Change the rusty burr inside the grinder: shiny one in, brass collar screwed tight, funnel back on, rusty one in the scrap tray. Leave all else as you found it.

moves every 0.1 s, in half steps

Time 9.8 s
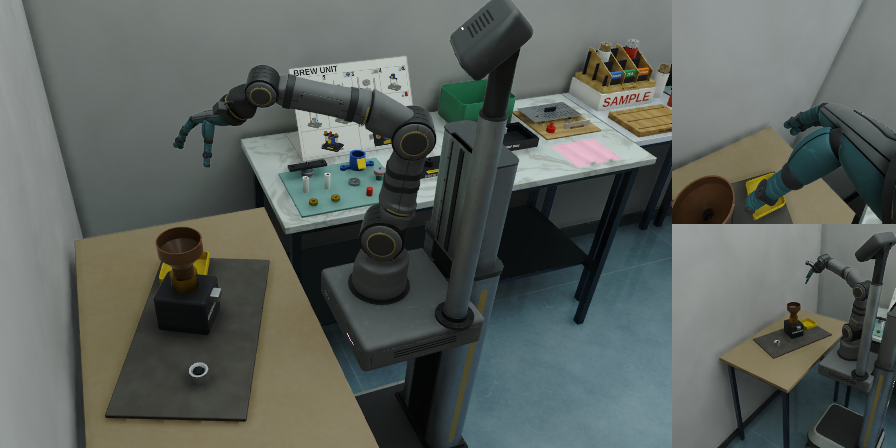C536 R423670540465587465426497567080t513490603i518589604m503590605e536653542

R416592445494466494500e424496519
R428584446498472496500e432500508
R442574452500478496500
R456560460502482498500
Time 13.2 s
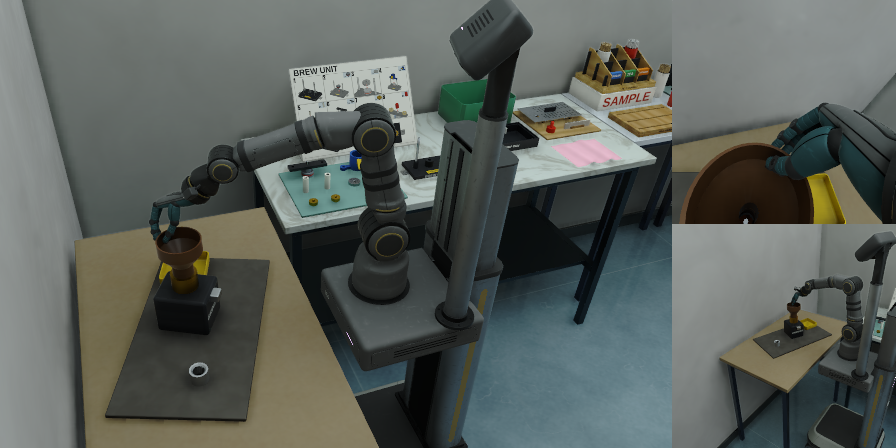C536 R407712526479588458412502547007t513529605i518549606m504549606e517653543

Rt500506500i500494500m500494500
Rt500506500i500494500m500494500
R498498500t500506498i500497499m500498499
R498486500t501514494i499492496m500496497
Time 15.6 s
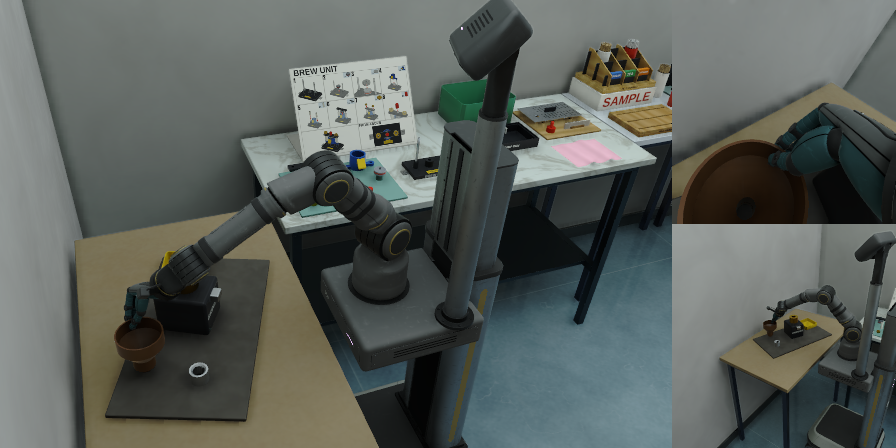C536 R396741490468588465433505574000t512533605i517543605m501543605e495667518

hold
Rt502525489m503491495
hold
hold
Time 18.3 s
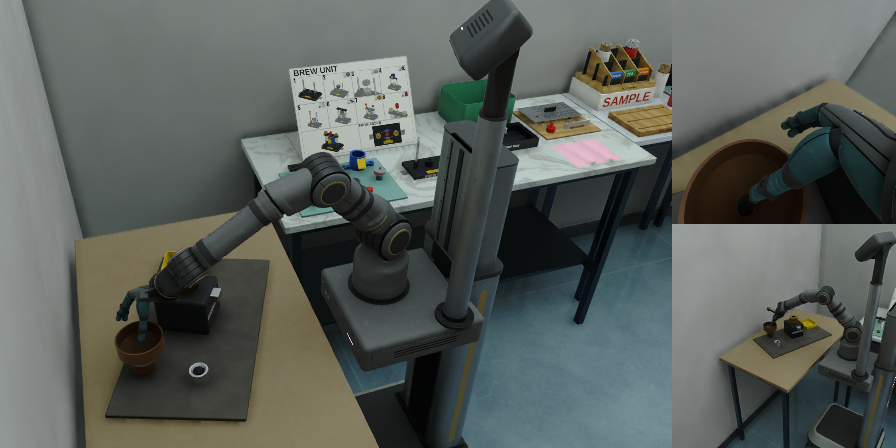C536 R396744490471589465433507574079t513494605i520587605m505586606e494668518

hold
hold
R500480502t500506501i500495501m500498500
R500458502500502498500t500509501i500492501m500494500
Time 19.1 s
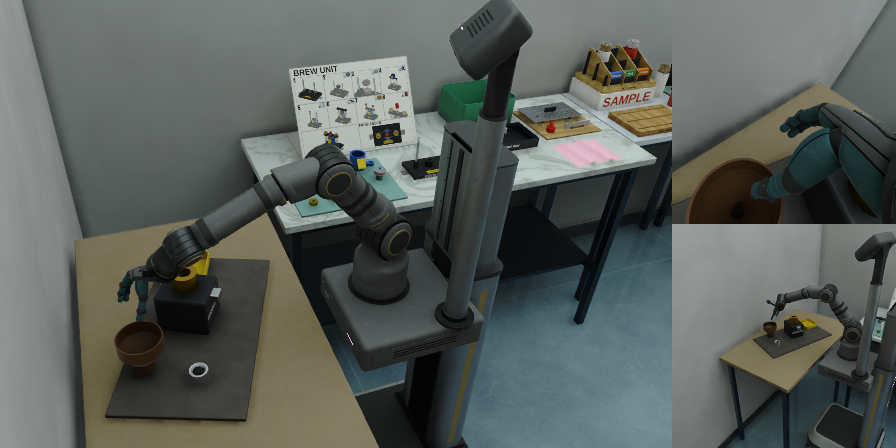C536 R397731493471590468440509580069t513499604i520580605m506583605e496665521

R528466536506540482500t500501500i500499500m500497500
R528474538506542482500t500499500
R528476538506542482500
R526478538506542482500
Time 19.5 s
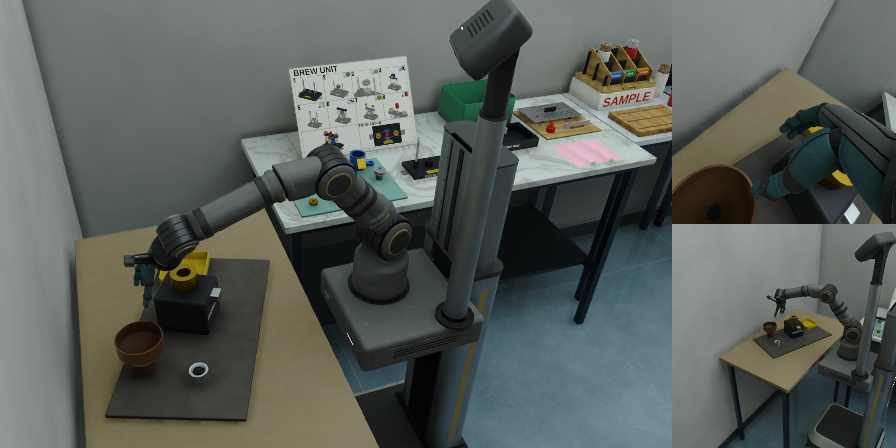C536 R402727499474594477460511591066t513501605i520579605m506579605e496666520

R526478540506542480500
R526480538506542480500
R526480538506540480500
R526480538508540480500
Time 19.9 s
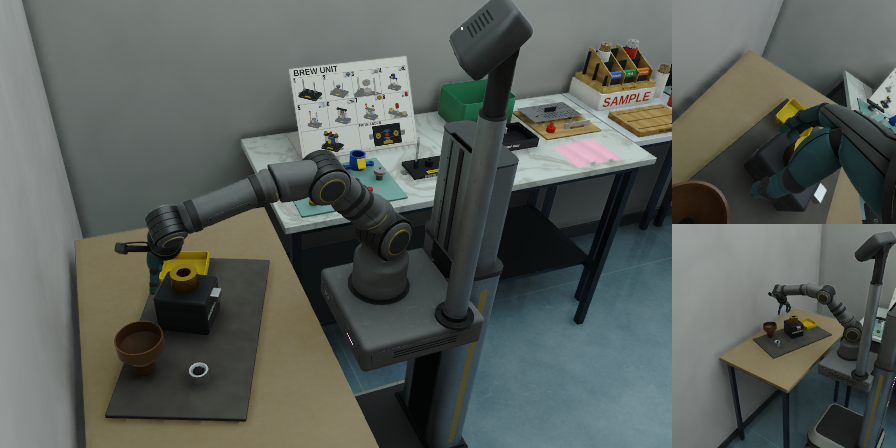C536 R407723505480597486485511598066t513500605i520579605m506579605e494668519

R526478540508540480500
R526478540508542482500
R528480538506542482500
R528482538506542482500
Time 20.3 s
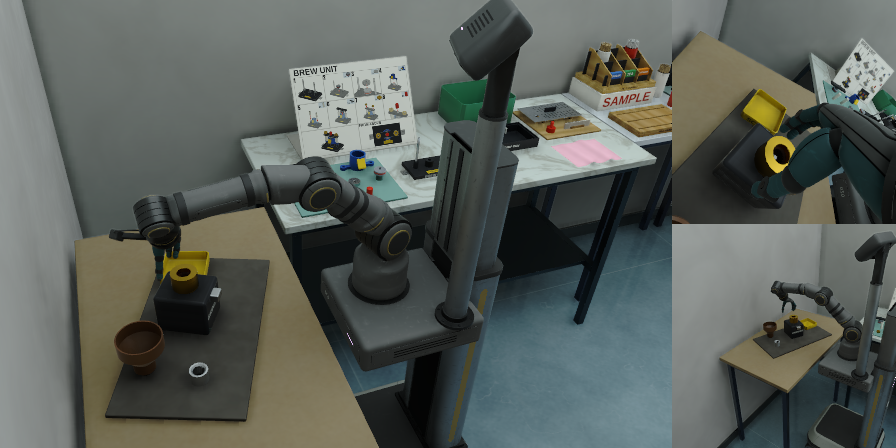C536 R412719513490599495513506599066t513500605i520579605m506579605e489671519

R528492540506542480500
R526506540506540482500
R520526532504530486500
R512538522504520490500
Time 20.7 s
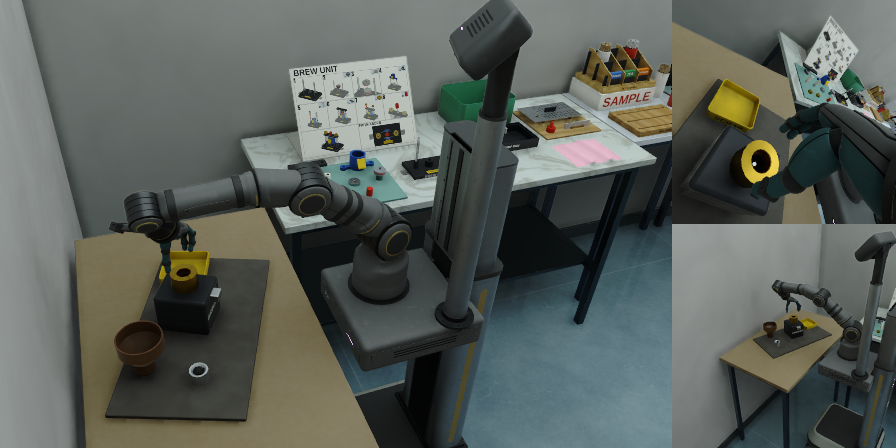C536 R416720519498600499534501594066t513500605i520579605m506579605e485675519

R506534510
hold
R500504502
hold
hold
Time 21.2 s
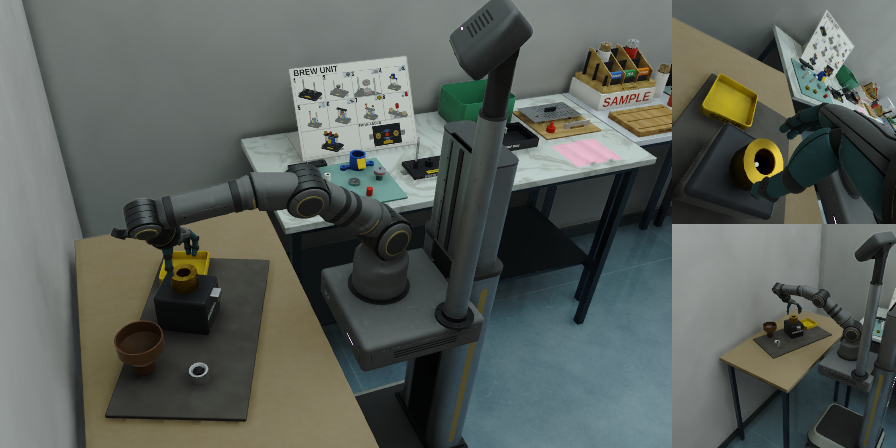C536 R417724520500600500537499593066t513500605i520579605m506579605e484676519

R500516500
R502532498
R502548498
R502548500
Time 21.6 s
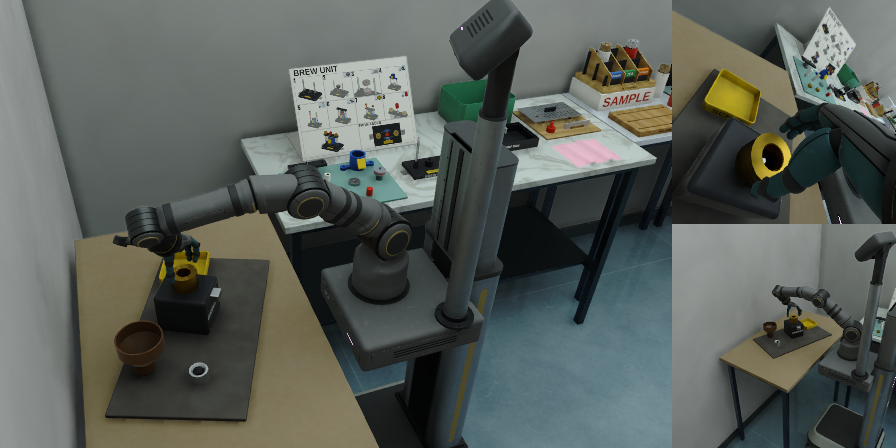C536 R418730520501600501537499593066t513500605i520579605m506579605e484676519

R502534500
hold
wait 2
Rt500502500i500498500m500497500
Rt500504500i500495500m500495500
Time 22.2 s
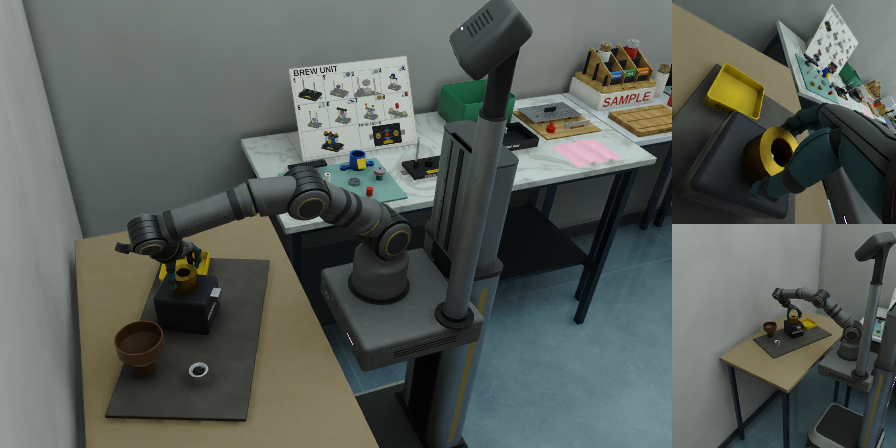C536 R418733520500600500537499593065t513500605i520578605m506579605e484676518

Rt500504500m500495500
Rt500504500i500495500m500495500
Rt500504500i500495500m500495500
Rt500504500i501500500m500495500
Rt500499500m500499500
Rt500510500i500495500m500496500
Rt501521498i499489499m500490498
R498500502t502528495i499485499m500486497
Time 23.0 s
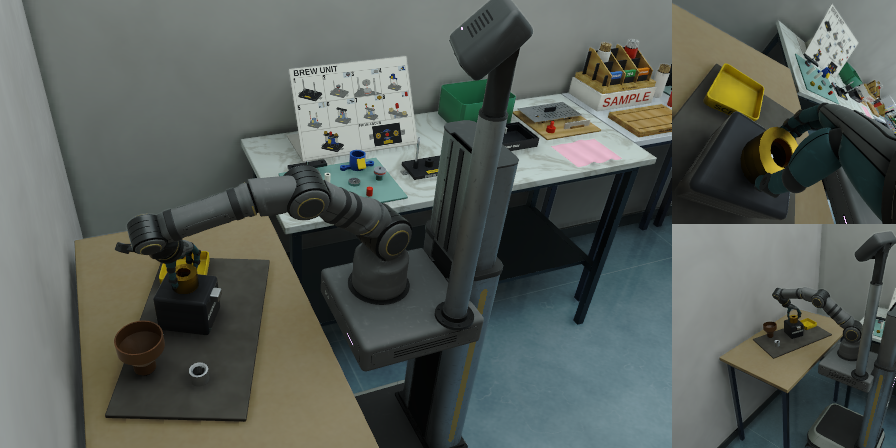C536 R418733520500600500537499593052t513508605i520572605m505572605e484676518

hold
R498502502498492500500t502528495i499485499m500485497
R498502502498482500500
R498502502498466500500
R498502500500452500500
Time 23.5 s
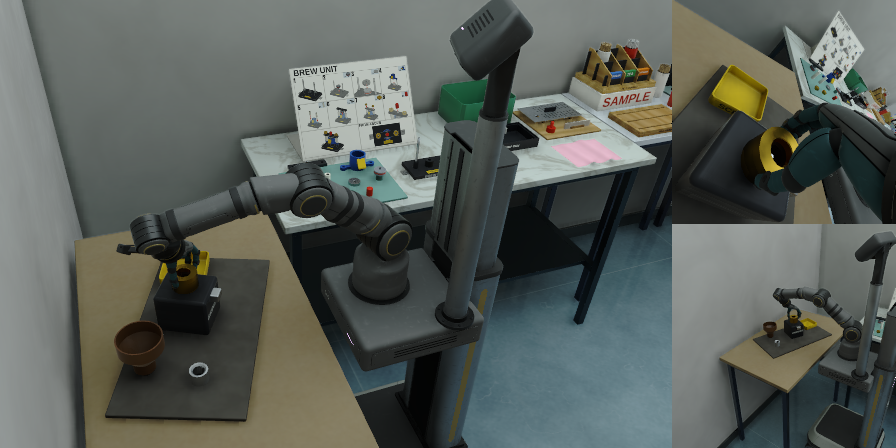C536 R418733520501600500530500596051t515507605i520571605m505571605e486675518

R498502502500430502500
R498502502500408502500
R498500502500390500500t498528495
R496500500500378500500
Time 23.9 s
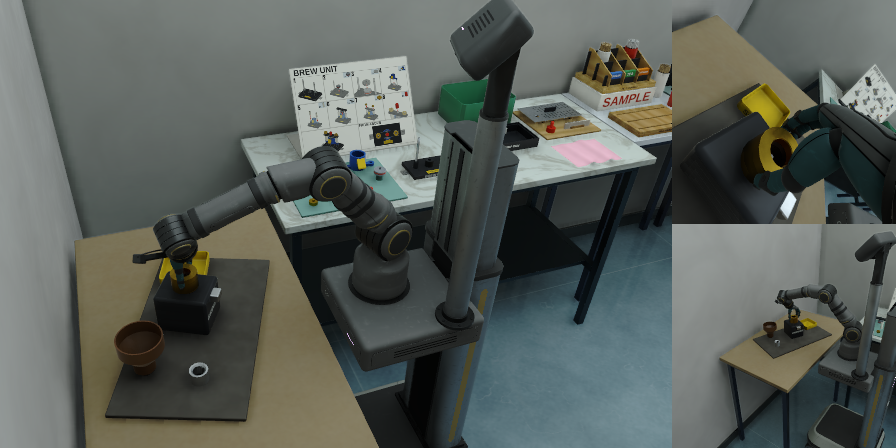C536 R418733520500600500482500598051t514507605i521571605m505571605e496665522

R498500500500374500500
R498500500500372500500
R500500502500374500500
R500500502500376500500
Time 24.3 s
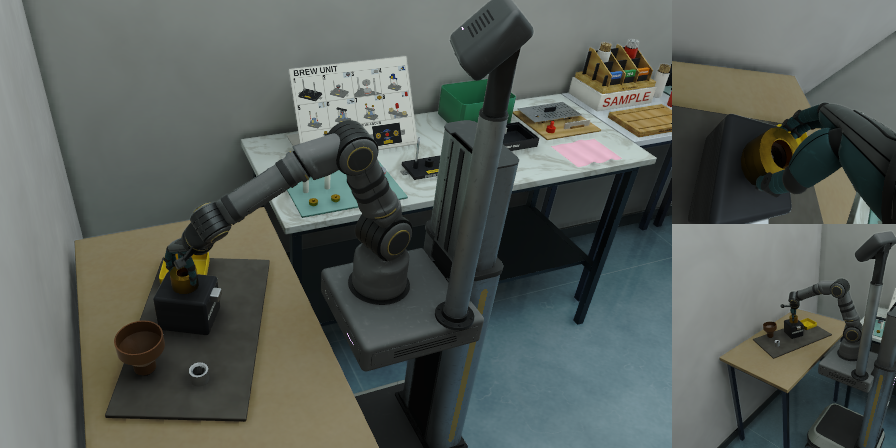C536 R418733520500600500426500567051t512507605i521571605m505571605e508656532

R500502502500386500500
R500502502500398500500
R498502502500410500500
R498502502500414500500t502529495e496500532
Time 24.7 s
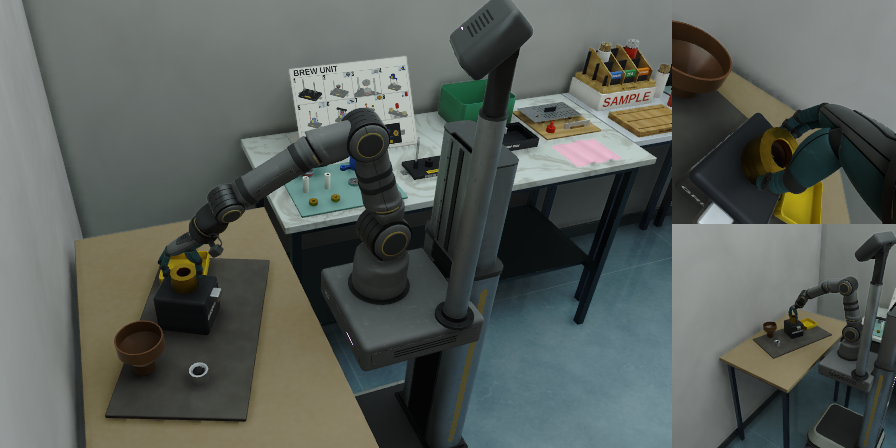C536 R418733520500600501400500506051t512507605i521571605m505571605e514654539

R498502502500416498500
R498500504498414498500e474508540
R498500502498400498500
R498500502496386498500
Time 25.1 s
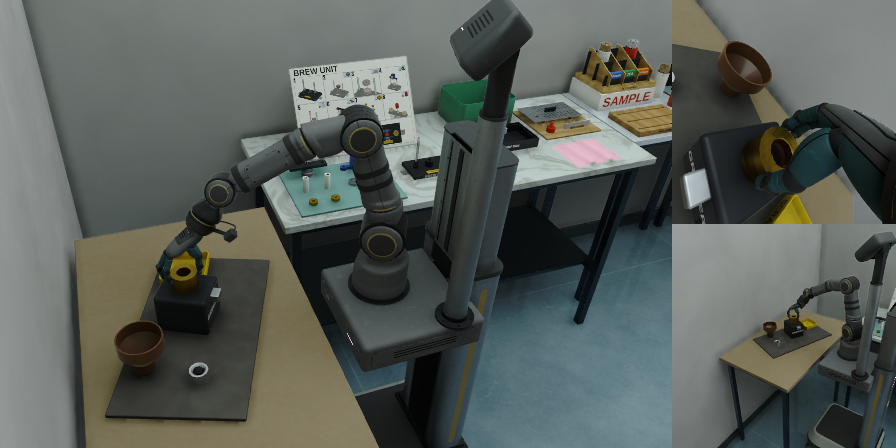C536 R418733520500600502410501457051t513507605i521571605m505571605e510655545

R498500500496376498500
R496500500496374498500
R498500500496372498500
R498500500498372498500
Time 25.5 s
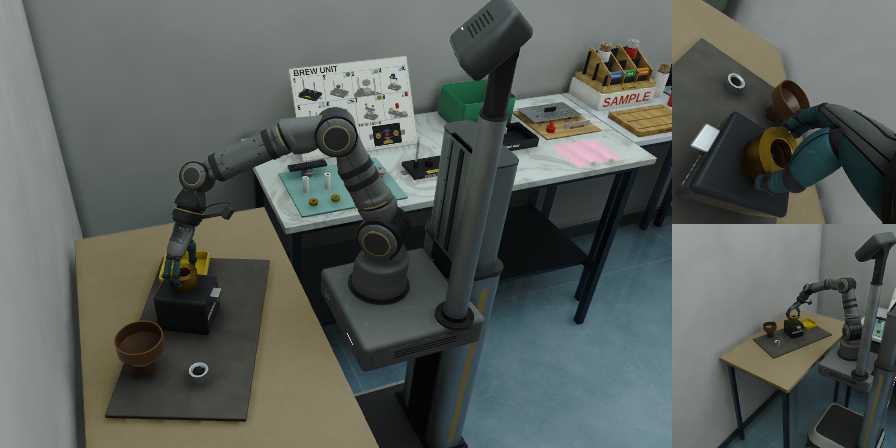C536 R418733520500600501469501405051t513507605i521571605m505571605e497661553

R498500500498372498500
R498498500498374498500
R498498500498374498500
R498500500500384498500
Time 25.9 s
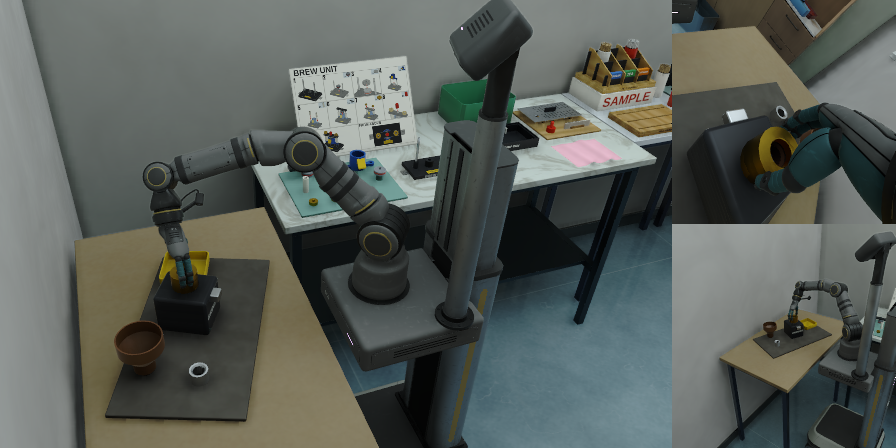C536 R418733520499600500543500409051t513507605i521571605m505571605e480674554

R498500500500420498500
R498500500500458498500i497485498
hold
hold
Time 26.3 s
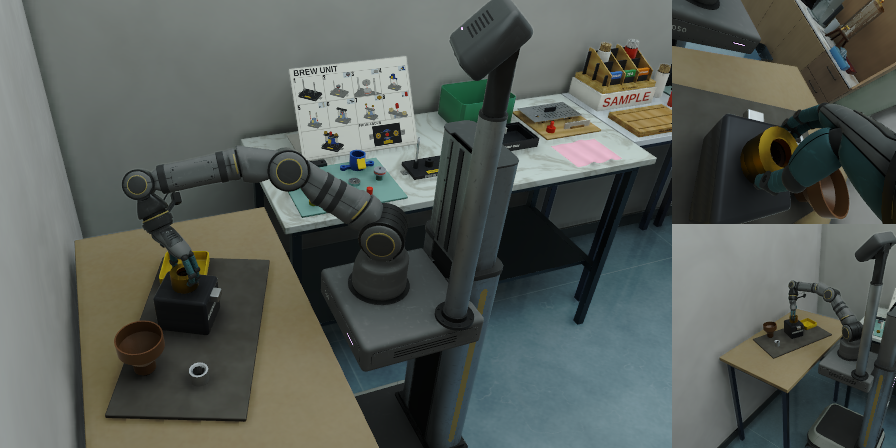C536 R418733520499600500572500431051t514508605i521571605m505571605e473683550

hold
R498500500500500500500
hold
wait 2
R498500500500504498500t499523496i498488499m501489498
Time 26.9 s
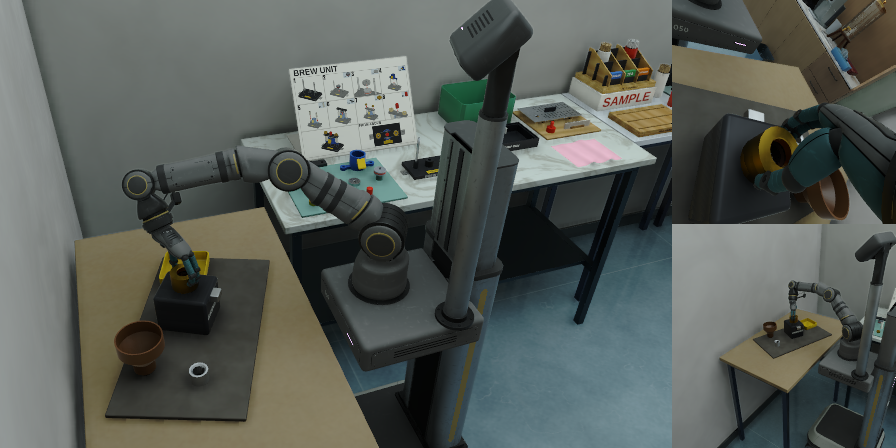C536 R418733520499600500572501431051t514508605i521571605m505571605e474682550

R498500502500506498500t500509500i499495500m500496500
R498500502500512498500t500499500i500501500m500501500
R498500500500518498500t500499500i500501500
R498500500500540498500t500498500i500501500m500501500
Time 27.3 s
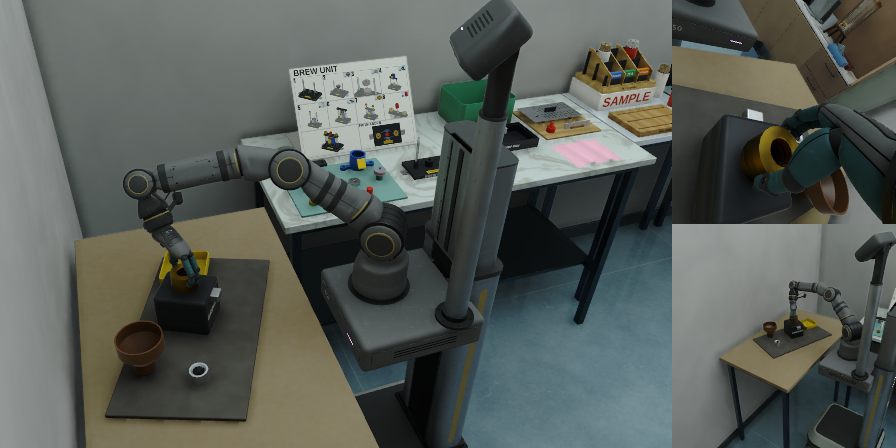C536 R418733520499600500568500427055t514506605i521574605m505574605e474682551

R500500500500562500500t500498500i500502500m500502500
R500498502500594500500t500494500i499505500m500505500
R502498500500616500500t500494500i499507500m500506500
R500498502498630500500t499496500i499503500m500503500
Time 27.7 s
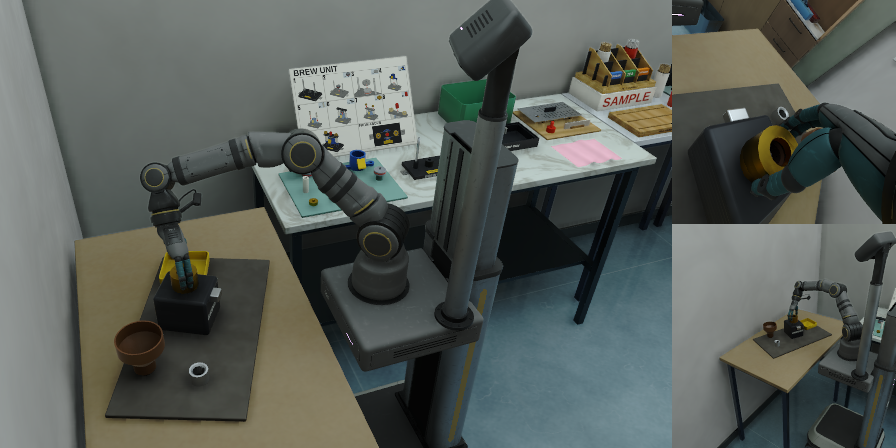C536 R418733520500600501528501404065t514501605i521578605m505578605e483672555

R500500502498634500500
R500500502500634500500
R500500500500634500500t500501500
R500500500500632500500
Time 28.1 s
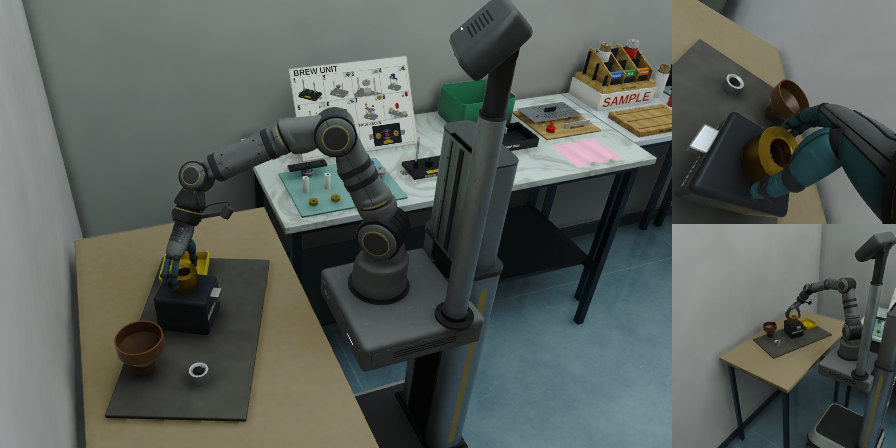C536 R418733520501600501450501413067t513499605i520579605m505579605e501659551

R500500500502628500500
R500500500500616502500
R498498500500600502500e540488458
R498498498500588502500
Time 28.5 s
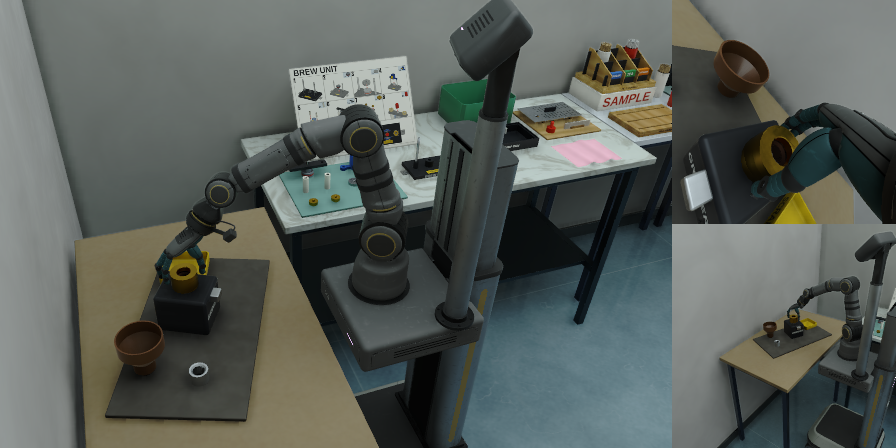C536 R418733520501600500406501467066t513500605i520579605m505579605e512654543

R498498498500586500500
R498500500500588500500
R496498500500590502500
R496498500502602502500
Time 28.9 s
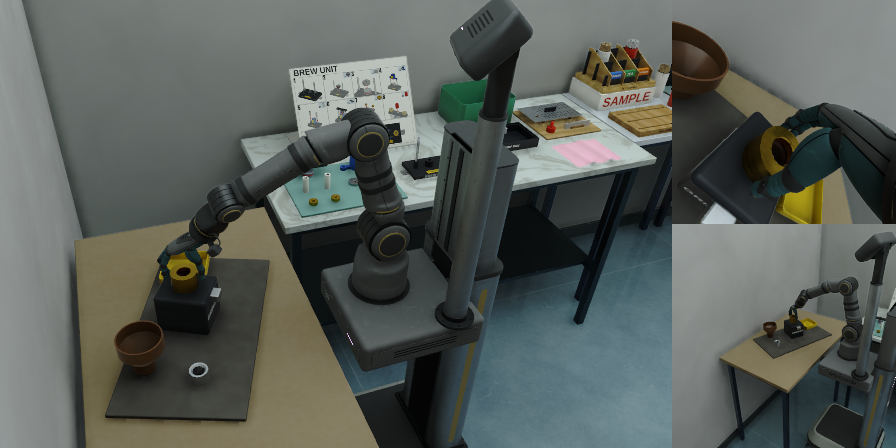C536 R418733520501600499401501510066t513500605i520579605m505579605e513654539

R496498500502616502500e458520448
R496500502502630500500
R498500502502634500500
R498500500500636500500
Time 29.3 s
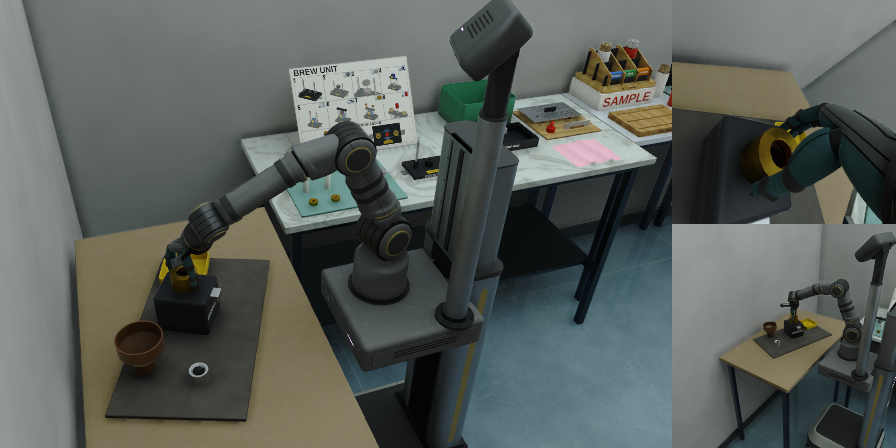C536 R418733520501600500437501578066t513500605i520579605m505579605e504659529

R500500500500636500500
R500500500500636500500
R500502500502634500500
R500502500502602498500
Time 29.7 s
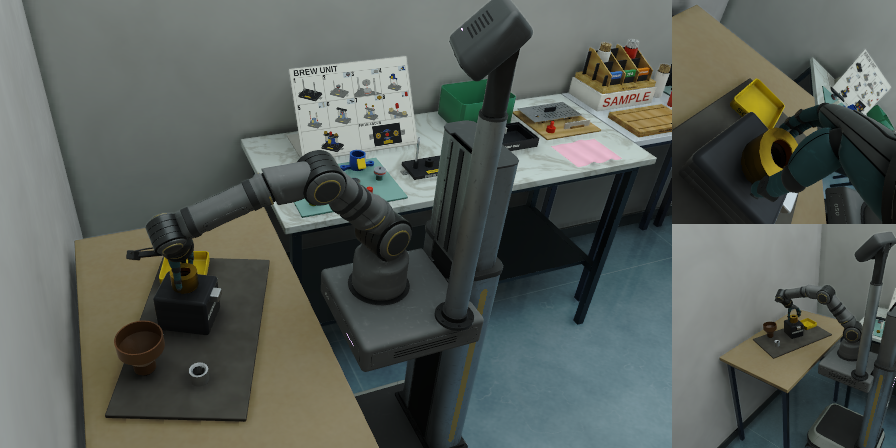C536 R418733520500600499513501599066t513500605i520579605m505579605e490671520

R500500500500558498500
hold
R502498502
hold
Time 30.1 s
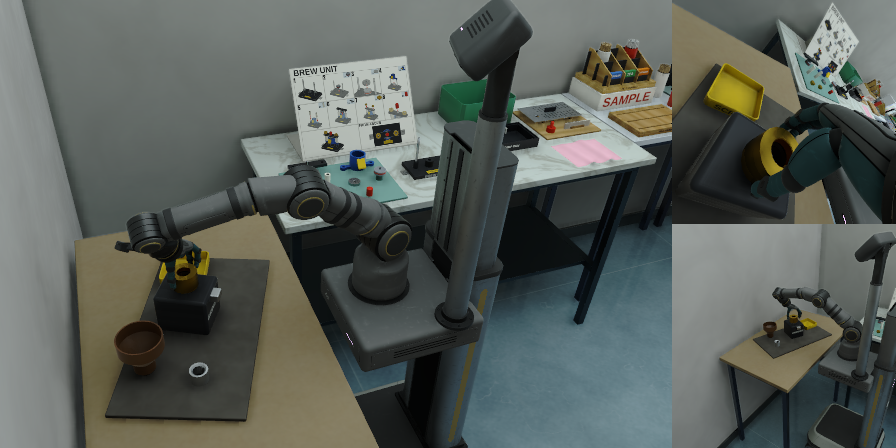C536 R418733520500600500538500593066t513500605i520579605m505579605e484676519

Rt500499500i500499500m500499500
Rt500503500i500495500m500495500
Ri500495500m500495500
Ri500495500m500495500
Rt500503499i500495500m500495500
Ri500495500m500499500
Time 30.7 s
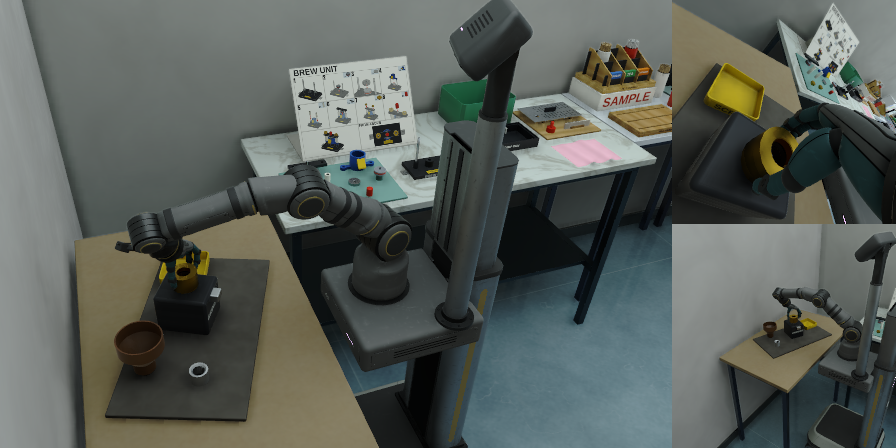C536 R418733520500600500537500593056t513504604i520573605m505573605e484676519

Rt499504500i499500500m500501500
Rt499502500i500501500m500501500
Rt500507500i500496500m500496500
Rt501514499i499491500m500491499
Rt501521498i499487499m500488498
R500500500500490500500
R500500500500476500500t501522497i499487499m500488498
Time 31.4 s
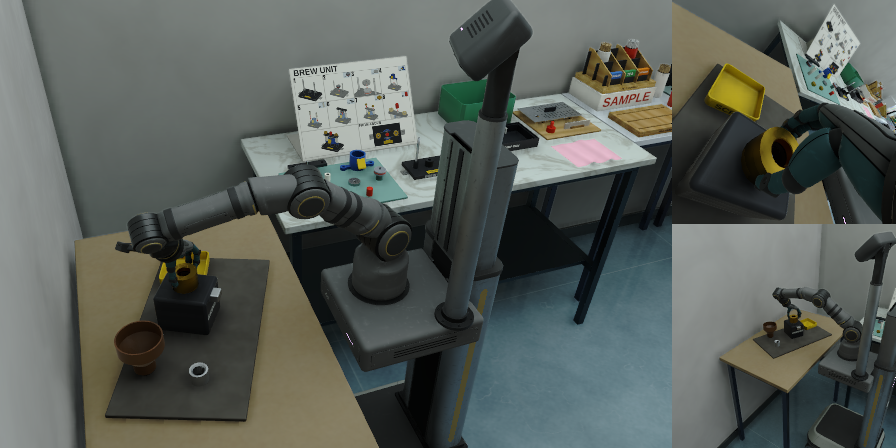C536 R418733520500600500536500593052t513507604i520571605m505572605e484676519

R500498500500452502500
R498498500500426502500
R498498500500402500500
R498498500500384500500
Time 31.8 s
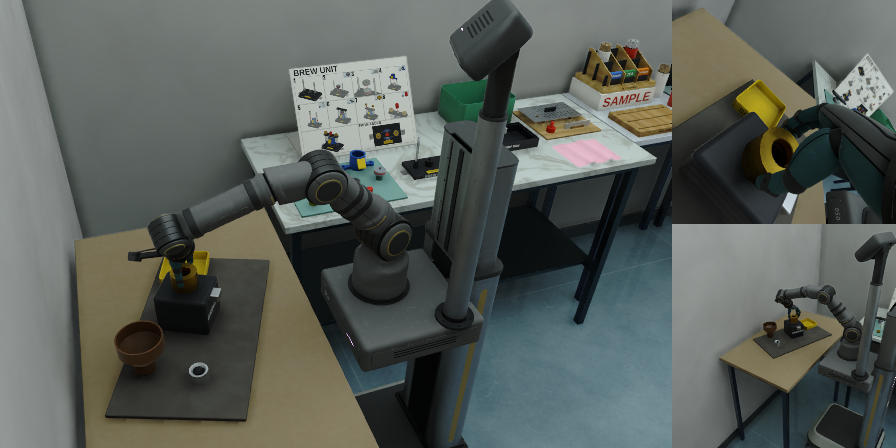C536 R418733520500600500491500600052t512507604i521571605m505572605e492668520

R500498502500374500500
R500498500500370500500
R500500500500370500500
R500500500500370500500
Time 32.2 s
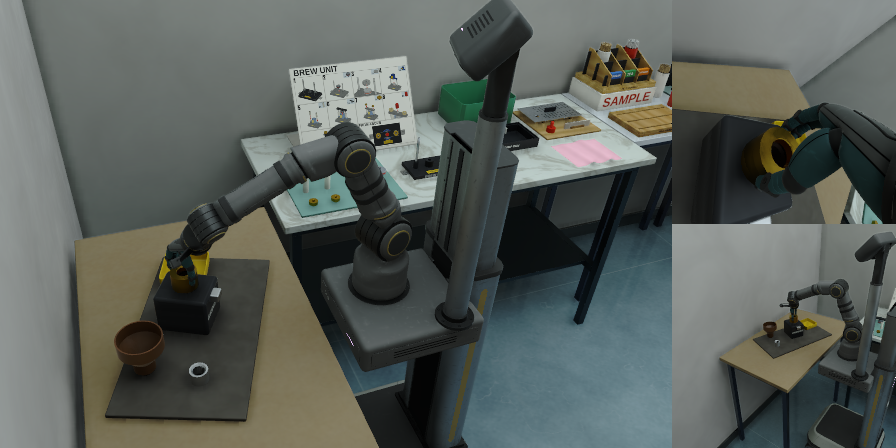C536 R418733520501600500424501565051t513507604i521571605m505572605e506658530

R500500500500378500500
R500500500500390500500
R500500500498400500500
R500500500498408500500
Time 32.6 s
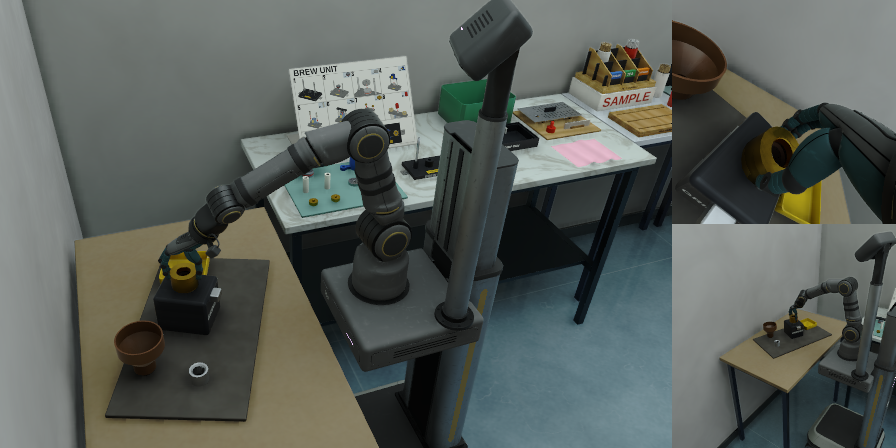C536 R418733520501600500400501505051t513507604i521571605m505572605e513654538

R498500502498414500500
R498500502500416500500e484502530
R498500502500408500500
R498500502498394500500e452514548
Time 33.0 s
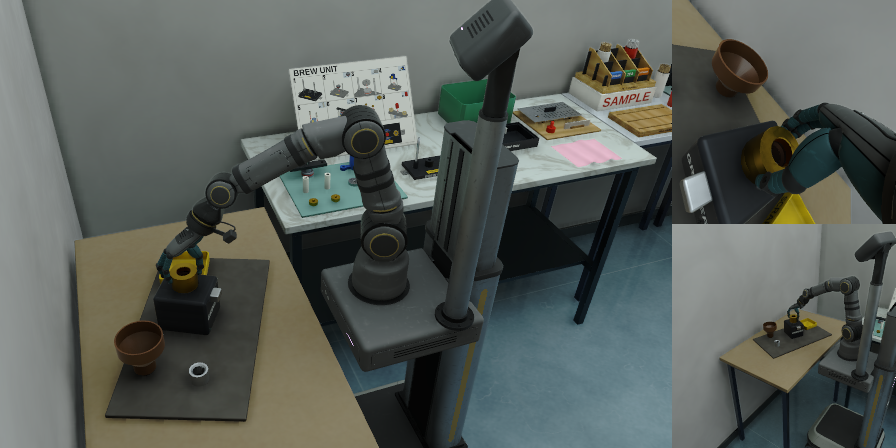C536 R418733520500600502411501454051t514508604i521572605m505572605e512654543

R498500500496380498500
R498498500496374498500
R498498500496370498500
R498498500496368498500
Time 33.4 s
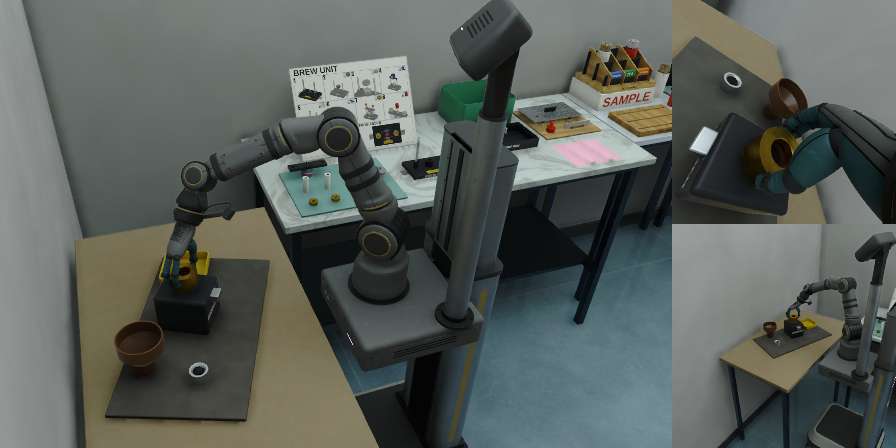C536 R418732520500600501465501406051t513507604i521571605m505572605e500659551

R498498500498368498500
R498498500498368498500
R498500500500370500500
R498500500500370500500
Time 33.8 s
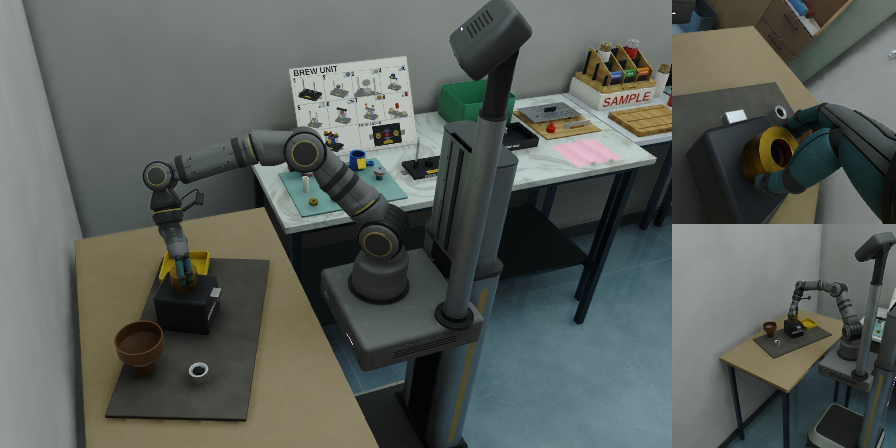C536 R418732520499600500542500409051t514507604i521571605m505572605e483672554

R498500500500396500500
R500500500500438498500
hold
hold
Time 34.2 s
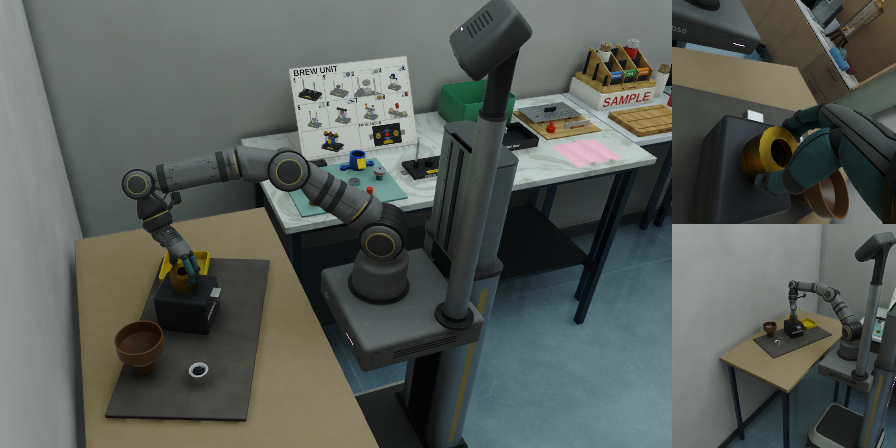C536 R418732520500600500572500430051t514507604i521571605m505572605e474682550

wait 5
R498500500500502500500t500515499i498491500m501492499
R498500500500504500500t500504500i499497500m500498500
R498500500500510500500t500499500i500501500m500501500
R500500500500516500500t500499500i500501500m500501500
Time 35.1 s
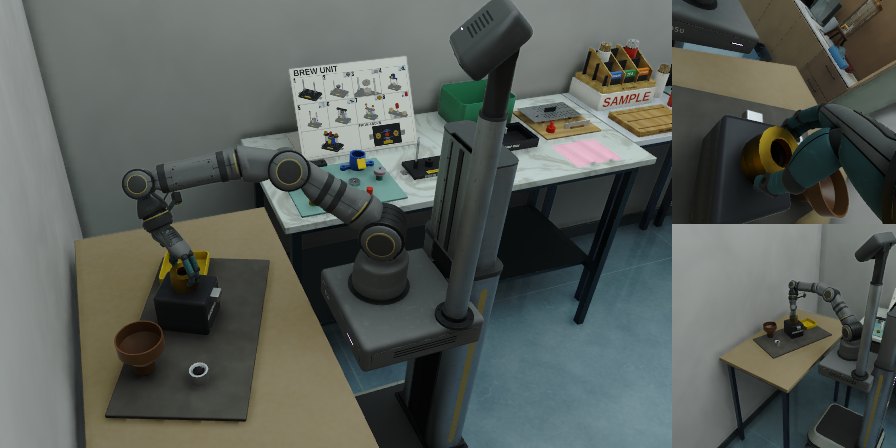C536 R418732520500600500570500429054t514506604i521572605m505573605e474682550

R500500500500538500500t500499500i500502500m500502500
R500500500500562500500t500498500i500502500m500502500
R500500500500592500500t500493500i500506500m500506500
R500498500500614500500t500493500i499505500m500505500
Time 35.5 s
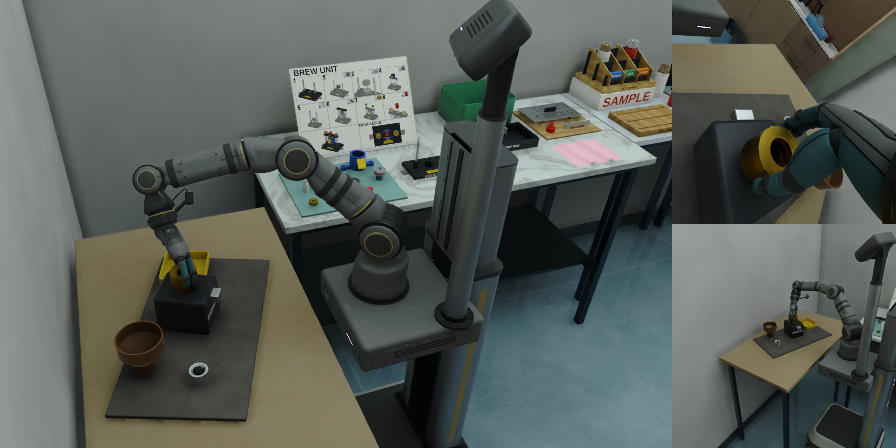C536 R418733519500600500545500411061t514502604i521576605m505576605e480675554

R500498500500630500500t499496500i499503500m500503500
R500498500500634500500t499500500
R500500502500636500500
R500500502500634502500t500502500
